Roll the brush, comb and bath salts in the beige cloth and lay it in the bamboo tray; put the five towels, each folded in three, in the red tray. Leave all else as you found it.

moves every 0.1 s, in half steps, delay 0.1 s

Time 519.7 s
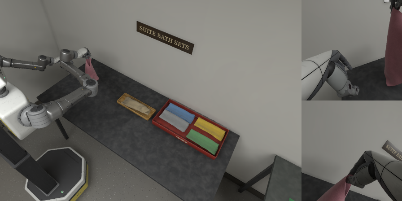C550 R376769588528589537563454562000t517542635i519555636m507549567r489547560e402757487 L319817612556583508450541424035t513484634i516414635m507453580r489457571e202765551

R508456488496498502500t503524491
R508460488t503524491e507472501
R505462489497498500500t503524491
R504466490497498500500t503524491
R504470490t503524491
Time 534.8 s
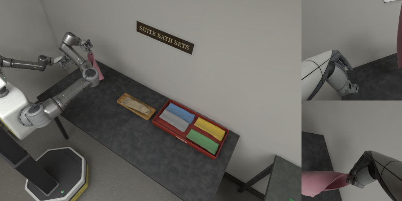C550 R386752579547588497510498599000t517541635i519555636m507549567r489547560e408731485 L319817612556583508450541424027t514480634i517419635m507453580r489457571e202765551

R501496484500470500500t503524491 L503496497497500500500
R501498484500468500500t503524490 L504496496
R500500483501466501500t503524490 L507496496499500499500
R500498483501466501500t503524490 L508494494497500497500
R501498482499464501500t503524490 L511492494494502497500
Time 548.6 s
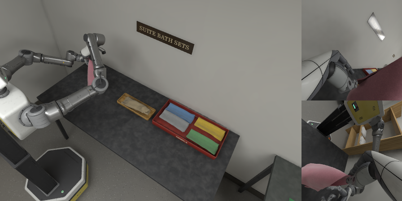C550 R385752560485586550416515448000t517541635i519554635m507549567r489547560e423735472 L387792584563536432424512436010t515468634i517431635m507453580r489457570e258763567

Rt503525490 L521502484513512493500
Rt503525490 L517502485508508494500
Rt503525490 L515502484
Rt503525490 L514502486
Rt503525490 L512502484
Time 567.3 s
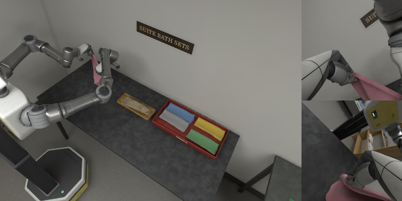C550 R408785552482589542423514438000t517541635i519554635m507549567r489547560e428747465 L389752575527586542459550424000t517458636i518443636m507452568r489453560e282728566

Rt497481499i497528501m500497509r500496508 Lt504472489
Rt497480499i497528499m500499508r500497508 Lt504472489
Rt497484500i498518499m499500506r500499505 Lt504472489
Rt499495500i500504499m499501504r500500503 Lt504472489
Lt504472489
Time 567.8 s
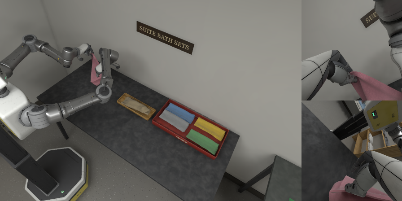C550 R408785552482589542423514438027t514521634i516582635m507546578r489543570e428747465 L389752575527586542460550424000t517458636i518443636m507452568r489453560e282728566

Rr500500501 Lt504472489
Lt504472489
Lt504472489
Lt504472489
R498496496 Lt504472489
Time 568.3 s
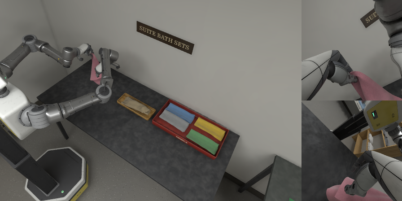C550 R408785552482589542423514438028t514520634i516582635m506547580r489543572e428747465 L389752575527586542460550424000t517458636i518443636m507452568r489453560e282728566

R501492496 Lt504472489
R501490496 Lt504472489
R503488494 Lt504472489
R503484494 Lt504472489
R504480493 Lt504472489
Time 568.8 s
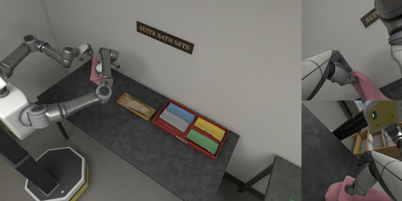C550 R409783552482589542422514438028t514520634i516582635m506547580r489543572e428746464 L389752575527586542459550424000t517458636i518443636m507452568r489453560e282728566

R505478491 Lt504472489
R508476491 Lt504472489
R510472490 Lt504472489
R512468487 Lt504472489
R515464484500502500500 Lt504472489
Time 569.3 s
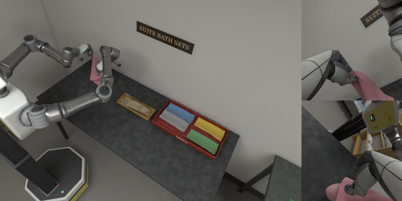C550 R411778550482589542423514438028t514520634i516582635m506547580r489543572e429744463 L389752575527586542459550424000t517458636i518443636m507452568r489453560e282728566

R512470481494514503500e508480488 Lt504472489
R508480480489526506500 Lt504472489e501494499
R507484479486532506500 L497498500501500501500t504472489
R505486477486534506500 Lt504472489
R507488479487534507500 Lt504472489
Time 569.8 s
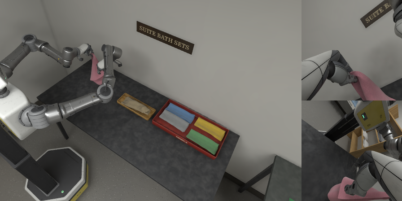C550 R414772546486591538413508450028t514520634i516582635m506547580r489543572e433740458 L389752575527586543459550424000t517458636i518443636m507452568r489453560e282726566

R507490479487532507500 L497498497t504472489
R505490480486532506500 Lt504472489
R505490480486534506500 Lt504472489
R505490480487534507500 Lt504472489
R505492480487532507500 Lt504472489
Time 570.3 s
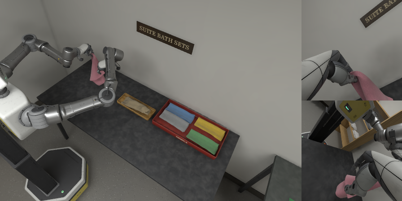C550 R417770540492595530402498479028t514520634i516582635m506547580r489543572e437740451 L389752575527586543459550424000t517458636i518443636m507452568r489453560e282726566

R504494482487532507500e511490477 Lt504472489
R505496483486534506500e511492477 Lt504472489e503504500
R505494483487534507500e509500476 Lt504472489
R505496483488534510500e509498476 Lt504472489
R507502481488534513500e511506469 Lt504472489
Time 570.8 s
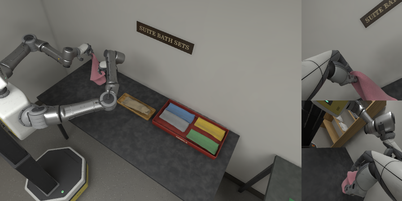C550 R419768536494598520401491510028t514520634i516582635m506547580r489543572e441738442 L389752575527586543459550424000t517458636i518443636m507452568r489453560e282726566

R505500483492534514500e511508466 Lt504472489
R505500483493534516500 Lt504472489
R504504482492532514500 Lt504472489
R503502489495518509500 Lt504472489
R500500497500506503500 Lt504472489
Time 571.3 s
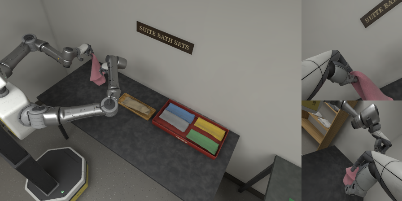C550 R421769531487598514411482541028t514520634i516582635m506547580r489543572e444739432 L389752575527586543459550424000t517458636i518443636m507452568r489453560e282726566

Lt504472489
R496498499500500500500 Lt504472489
Lt504472489
Lt504472489
R500500494497512506500 Lt504472489
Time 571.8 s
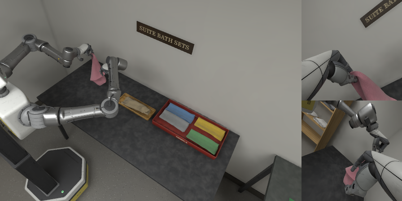C550 R421769531485598514412481544028t514520634i516582635m506547580r489543572e444740430 L389752575527586543459550424000t517458636i518443636m507452568r489453560e282726566

R503504489493526510500 Lt504472489
R505506483492534514500 Lt504472489
R507506481493534516500 Lt504472489
R505508483493534516500 Lt504472489
R504508484490536516500 Lt504472489
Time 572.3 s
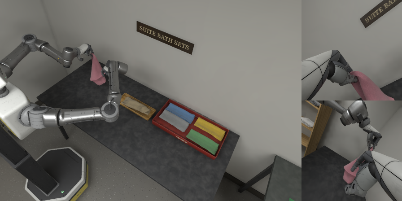C550 R423771528479597512426476562028t514520634i516581635m506547580r489543572e446740422 L389752575527586543459550424000t517458636i518443636m507452568r489453560e282726566

R503510486490536516500 Lt504472489
R503510486492536514500e503492459 Lt504472489
R503510486492534514500e502490466 Lt504472489
R500508486493534516500e501492465 Lt504472489
R498510487493532519500 Lt504472489
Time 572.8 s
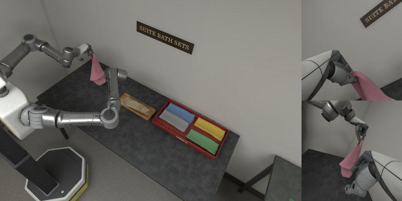C550 R424774524470595512453474585028t514520634i516581635m506547580r489543572e447739411 L389752575527586543459550424000t517458636i518443636m507452568r489453560e282726566

R501512487495530523500 Lt504472489
R501518487498526526500 Lt504472489
R501514490498526526500 Lt504472489
R500516489498526526500 Lt504472489
R500516489498526526500 Lt504472489
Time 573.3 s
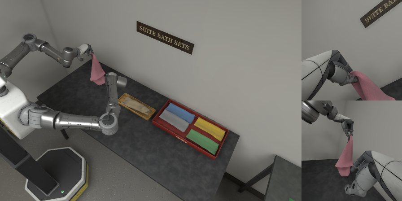C550 R425778521453586519486472595028t514520634i516581635m506547580r489543572e447739400 L390752575527586543459550424000t517458636i518443636m507452568r489453560e282726566

R498518487498526526500 Lt504472489
R500520489498526526500 Lt504472489
R498520490498524526500e498504482 Lt504472489
R498520490499522524500e498500484 Lt504472489
R497518492499522521500e498500484 Lt504472489
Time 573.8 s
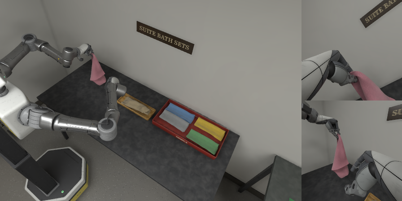C550 R425782519441575528512474596028t514520634i516581635m506547580r489543572e446740394 L389752574527586543459550424000t517458636i518443636m507452568r489453560e282726566

R497516492498520520500e498498490 Lt504472489
R496516493498518517500 Lt504472489
R497514494498516517500 Lt504472489
R496514496497514514500 Lt504472489
R497512494499512513500 Lt504472489
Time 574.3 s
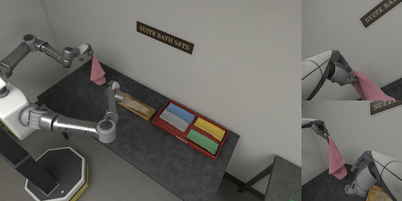C550 R425787518433564539534480592028t514520634i516581635m506547580r489543572e446738390 L389752575527586543459550424000t517458636i518443636m507452568r489453560e282726566

R496508496499512510500 Lt504472489
R496508496500510508500 Lt504472489
R494504497500508506500 Lt504472489
R496506496499506507500 Lt504472489
R496502499500506506500 Lt504472489
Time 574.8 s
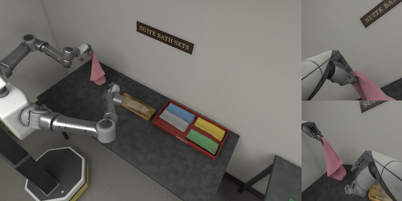C550 R424789517432558544544484588028t514520634i516581635m506547580r489543572e446735389 L389752575527586543459550424000t517458636i518443636m507452568r489453560e282726566

R496504499499504504500 Lt504472489
R496500499 Lt504472489
R496500499500502500500 Lt504472489
Lt504472489
R494496500500500500500 Lt504472489
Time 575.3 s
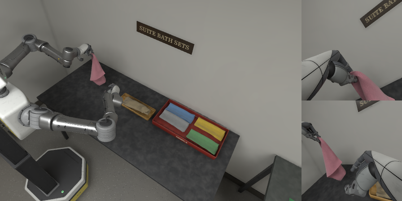C550 R424791517431557546547486587028t514520634i516581635m506547580r489543572e446733390 L389752575527586543459550424000t517458636i518443636m507452568r489453560e282726566

R494498500 Lt504472489
Lt504472489
Lt504472489
Lt504472489
Lt504472489
Lt504472489
Lt504472489
Lt504472489
Lt504472489
Lt504472489
Lt504472489
Lt504472489
Lt504472489
Lt504472489
Lt504472489
Lt504472489
Lt504472489
Lt504472489
Lt504472489
Lt504472489
Lt504472489
Lt504472489
Lt504472489
Lt504472489
Lt504472489
Lt504472489
Lt504472489
Lt504472489
Lt504472489
Lt504472489
Lt504472489
Lt504472489
Lt504472489
Lt504472489
Lt504472489
Lt504472489
Lt504472489
Lt504472489
Lt504472489
Lt504472489
Lt504472489
Lt504472489
Lt504472489
Lt504472489
Lt504472489
Lt504472489
Lt504472489
Lt504472489
Lt504472489
Lt504472489
Lt504472489
Lt504472489
Lt504472489
R494498500 Lt504472489
R490502502499498501500 Lt504472489
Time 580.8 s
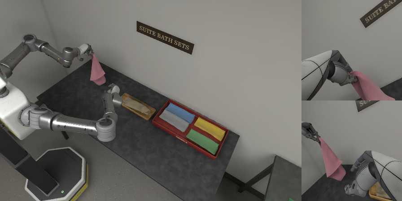C550 R424791517431557546547486587028t514520634i516581635m506547580r489543572e446733390 L389752575527586543459550424000t517458636i518443636m507452568r489453560e282726566

R483506503496496502500e503518511 Lt504472489
R477514503494496503500e503522511 Lt504472489
R470516505492494503500e503526514 Lt504472489
R462522505490494504500e502538516 Lt504472489e504504498
R459526508489494503500e502544518 Lt504472489
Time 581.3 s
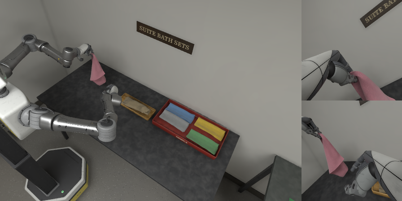C550 R419795518428557539543493590028t514520634i516581635m506547580r489543572e446739392 L389752575526586543459550424000t517458636i518443636m507452568r489453560e282727566

R456528511487496505500e500552520 Lt504472489
R454530511486500503500e499556518 Lt504472489
R452530512487502502500 Lt504472489
R454526514490506502500 Lt504472489
R457520517492510503500e492562517 Lt504472489
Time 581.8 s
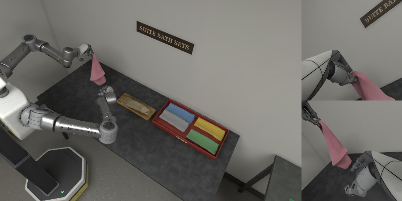C550 R409802520426559532542504591028t514520634i516581635m506547580r489543572e446749395 L389752575527586543459550424000t517458636i518443636m507452568r489453560e282726566

R459516519494516503500e489564514 Lt504472489
R464506521500520503500e486564514 Lt504472489
R467500521504524504500e483566509 Lt504472489
R471490519509526505500e482564507 Lt504472489
R475484518513528507500e479564505 Lt504472489
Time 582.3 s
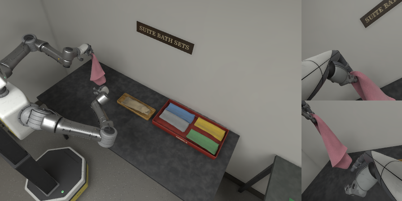C550 R400804527431557545559507581028t514520634i516581635m506547580r489543572e442769397 L389752575527586543459550424000t517458636i518443636m507452568r489453560e282726566

R478478515516528510500e477562503 Lt504472489
R482472510517526511500e476556502 Lt504472489
R485470507519524509500e477550501 Lt504472489
R487470505519520509500e479544499 Lt504472489
R490472502519518509500e482538499 Lt504472489
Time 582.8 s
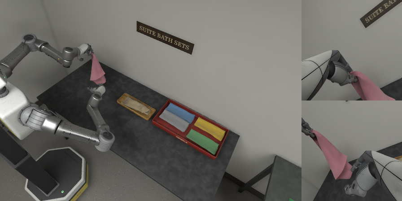C550 R396797530440543567575502566028t514520634i516581635m506547580r489543572e436782397 L389752575527586543459550424000t517458636i518443636m507452568r489453560e282726566

R493476499514514508500e484530499 Lt504472489
R493482499511510505500e487522502 Lt504472489
R494488500507506504500 Lt504472489
Lt504472489
Lt504472489
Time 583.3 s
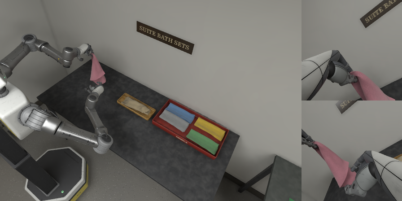C550 R396793530444534575580500560028t514520634i516581635m506547580r489543572e434786396 L389752575527586543459550424000t517458636i518443636m507452568r489453560e282726566

Lt504472489
Lt504472489
Lt504472489
Lt504472489
R496498499 Lt504472489
R493498502 Lt504472489
Lt504472489
Lt504472489
Lt504472489
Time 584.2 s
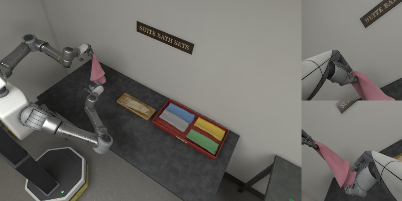C550 R395793531444534575580500560028t514520634i516581635m506547580r489543572e434787397 L389752575527586543459550424000t517458636i518443636m507452568r489453560e282726566

Lt504472489
Lt504472489
Lt504472489
L496498499500502500500t504472489
L496498499500504500500t504472489
L496496499499504499500t504472489
L494496497499506499500t504472489
L494498497500508500500t504472489
L493498496500510500500t504472489
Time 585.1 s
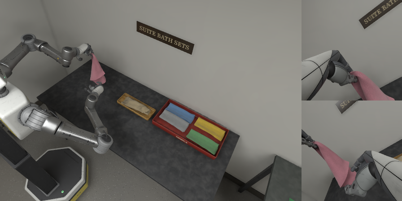C550 R395793531444534575580500560028t514520634i516581635m506547580r489543572e434787397 L389752574528587541456550425000t517458636i518443636m507452568r489453560e280726566

L494498494500514500500t504472489
L493498496500516500500t504472489
L493498496500516500500t504472489
L491498495499518499500t504472489
L491496495499520499500t504472489
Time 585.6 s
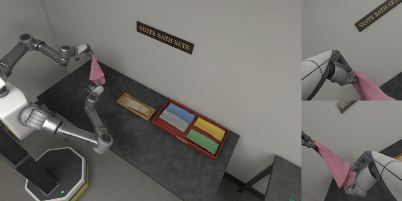C550 R395793531444534575580500560028t514520634i516581635m506547580r489543572e434787397 L389752573533587538447550432000t517458636i518443636m507452568r489453560e275727568

L490498496500522500500t504472489
L490498496500524500500t504472489e461498507
L490498493499526499500t504472489e463496504
L490496493499528499500t504472489
L490496493500530497500t504472489
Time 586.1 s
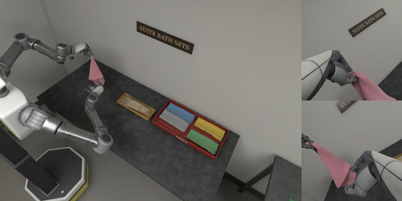C550 R395793531444534575580500560028t514520634i516581635m506547580r489543572e434787397 L387752572540587529433550444000t517458636i518443636m507452568r489453560e265727569

L490498493500530500500t504472489
L490498493500530500500t504472489
L491496495499530499500t504472489
L493498493499532499500t504472489
L493498493499532499500t504472489
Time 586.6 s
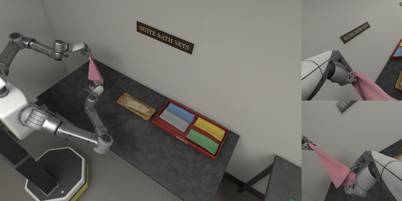C550 R395793531444534575580500560028t514520634i516581635m506547580r489543572e434787397 L386752570547587518421550464000t517458636i518442636m507452568r489453560e256727570

L491500492500532500500t504472489
L490498493500532500500t504472489
L491498492499530499500t504472489
L493496493499530499500t504472489
L494498492500530500500t504472489
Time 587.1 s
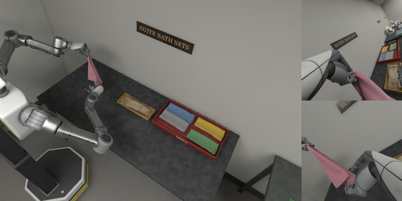C550 R395793531444534575580500560028t514520634i516581635m506547580r489543572e434787397 L385752567550587504414550488000t517458636i518442636m507452568r489453560e249722569

L493496493500528500500t504472489
L494498492499526501500t504472489
L494498492499524501500t504472489
L494496494500520500500t504472489e546388461
L494496494500518500500t504472489
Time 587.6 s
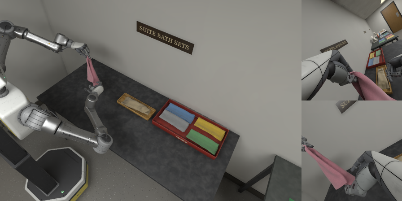C550 R395793531444534575580500560028t514520634i516581635m506547580r489543572e434787397 L384752565550586491414550510000t517458636i518442636m507452568r489453560e254696562

L494498494500518500500t504472489
L494498494500518500500t504472489
L494500494500516503500t504472489
L496500496500512503500t504472489
L497500494500510500500t504472489
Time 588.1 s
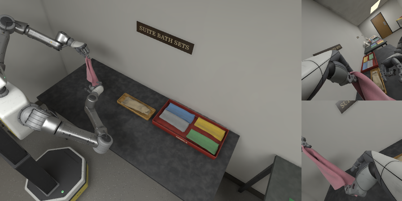C550 R395793531444534575580500560028t514520634i516581635m506547580r489543572e434787397 L383752564548587484416550522000t517458636i518442636m507452568r489453560e260687557

L496498496500508500500t504472489
L494500497499506501500t504472489
L497498497500506500500t504472489
Lt504472489e506514506
Lt504472489
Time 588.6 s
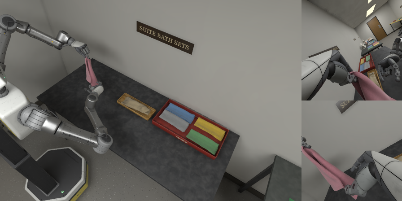C550 R395793531444534575580500560028t514520634i516581635m506547580r489543572e434787397 L383752563546587481418550527000t517458636i518442636m507452568r489453560e263685556

Lt504472489
Lt504472489
Lt504472489
Lt504472489
Lt504472489
Lt504472489
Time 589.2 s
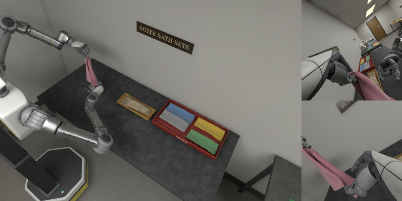C550 R395793531444534575580500560028t514520634i516581635m506547580r489543572e434787397 L383752563546587481418550527000t517458636i518442636m507452568r489453560e263687557

Lt504472489
Lt504472489
L497498497t504472489
Lt504472489
Lt504472489
Lt504472489
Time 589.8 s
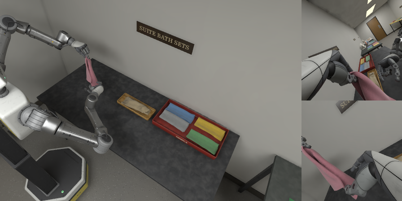C550 R395793531444534575580500560028t514520634i516581635m506547580r489543572e434787397 L383752563546587481418550527000t517458636i518442636m507452568r489453560e263687557

Lt504472489
Lt504472489
Lt504472489
Lt504472489
Lt504472489
Lt504472489
Lt504472489
Lt504472489
Lt504472489
Lt504472489
Lt504472489
Lt504472489
Lt504472489
Lt504472489
Lt504472489
Lt504472489
Lt504472489
Lt504472489
Lt504472489
Lt504472489
Lt504472489
Lt504472489
Lt504472489
Rt500501500 Lt504472489
R496500502t501505500i500496500 Lt504472489
R492502506500500503500i500492500 Lt504472489
R486504509t501504500i500496500 Lt504472489
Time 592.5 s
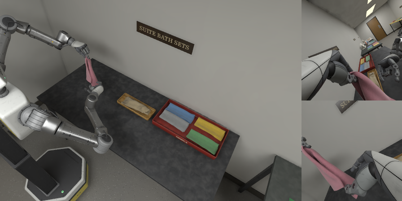C550 R395793531444534575580501560024t514523634i517580635m506547580r489543572e434787397 L383752563546587481418550527000t517458636i518442636m507452568r489453560e263687557

R483506512499500504500t501504500i500496500 Lt504472489
R481508517499500507500i500497500 Lt504472489
R476508522497500509500t500499500i499500500 Lt504472489
R475508523497500509500t500505499i500495499m500500499r500500499e492512534 Lt504472489
R476508522497500509500t500501500i499500500m501500500r499500500e494510533 Lt504472489
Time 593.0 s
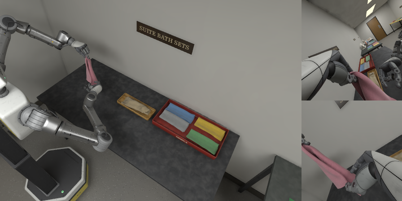C550 R390795536442532575580506560019t515526634i516575635m506547580r489543572e432791402 L383752563546587481418550527000t517458636i518442636m507452568r489453560e263687557

R476510519496500510500t500502500i500498500r499500500e491512530 Lt504472489
R478508517497502509500t500509498i501491498m500500498r500500498e492514528 Lt504472489
R481506517499502507500t500500501i500499500m500501500r501500500e491512527 Lt504472489
R482506516t500506499i500495499m500500499r501500499e491512524 Lt504472489
R483504515t499495501i499504501m500500502r500500501 Lt504472489
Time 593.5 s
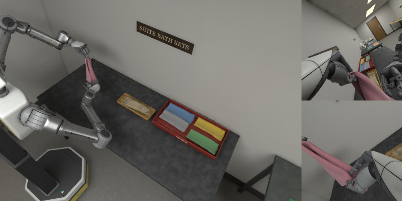C550 R385798541440529575580514559010t516532634i517570634m507547579r489543570e429794409 L383752563546587481418550527000t517458636i518442636m507452568r489453560e263687557

R485504513 Lt504472489
R485504513t499496501 Lt504472489
R485504513 Lt504472489
R488502510 Lt504472489
R490500507 Lt504472489
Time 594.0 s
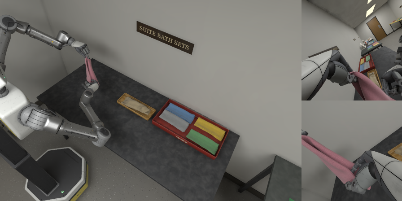C550 R381799545440529575580514559015t515529634i516572635m507547581r489543571e427797414 L382752564546587481418550527000t517458636i518442636m507452568r489453560e263687557

R493500504 Lt504472489
R494500503 Lt504472489
Lt504472489
R496498502 Lt504472489
Lt504472489
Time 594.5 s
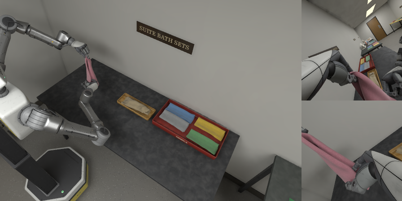C550 R380800546440529575580514559015t515529635i516572635m507547581r489543571e426799416 L382752564546587481418550527000t517458636i518442636m507452568r489453560e263687557

Lt504472489
Lt504472489
Lt504472489
Lt504472489
Lt504472489
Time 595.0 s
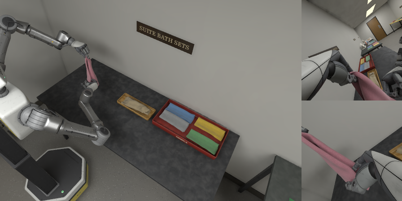C550 R380800547440529575580514559015t515529635i516572635m507547581r489543571e425799416 L382752564546587481418550527000t517458636i518442636m507452568r489453560e263687557

R498498496 Lt504472489
Lt504472489
R500498497 Lt504472489
Lt504472489
Lt504472489
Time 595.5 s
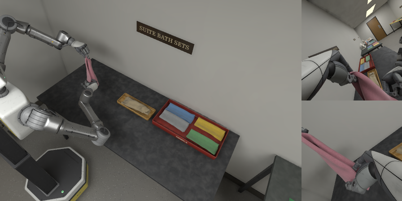C550 R380800546440529575580514559015t515529635i516572635m507547581r489543571e425799416 L382752563546587481418550527000t517458636i518442636m507452568r489453560e263687557

Lt504472489
Lt504472489
Lt504472489
Lt504472489
Lt504472489
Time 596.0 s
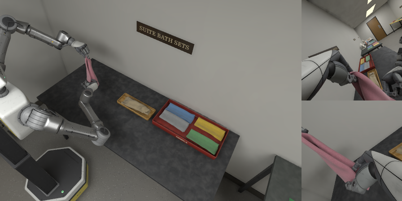C550 R380800546440529575580514559015t515529635i516572635m507547581r489543571e425799416 L382752564546587481418550527000t517458636i518442636m507452568r489453560e263687557

Lt504472489
Rt501505500i500498501 Lt504472489
Rt501507500i500497501 Lt504472489
R500498500i500495500 Lt504472489
Rt501505500i501493500 Lt504472489
R499498499t501505500i501493500 Lt504472489
Rt501505500i501494500 Lt504472489
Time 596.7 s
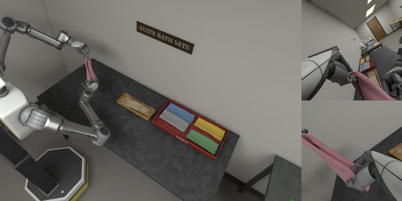C550 R380800547440529575580514559004t516536635i517566636m507547581r489543571e426798416 L382752564546587481418550527000t517458636i518442636m507452568r489453560e263687557

Rt501505500i501493500 Lt504472489
Rt501505500i501494500 Lt504472489
Rt501505500i501494500 Lt504472489
Rt501505500i501493499 Lt504472489
Rt501507499i500492498 Lt504472489
